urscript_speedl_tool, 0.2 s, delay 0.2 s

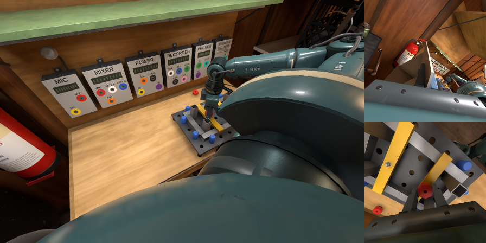R 119 446 451, 0 100 0, -22 0 -98, 35. L -554 143 -309, -6 1 100, 87 -48 6, 3. Base. Head -49 48. Camera 551, 0 74 67, 100 0 0

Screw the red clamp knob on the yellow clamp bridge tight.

speedl(in_tool([0.000, 0.000, 0.000, 0.00, 0.00, 0.02]), a=5) # right
rq_move(139) # right
speedl(in_tool([0.000, 0.000, 0.000, 0.00, 0.00, 0.00]), a=5) # left
rq_move(254) # left
set_base([0.000, 0.000, 0.00])
set_head([0.00, 0.00])
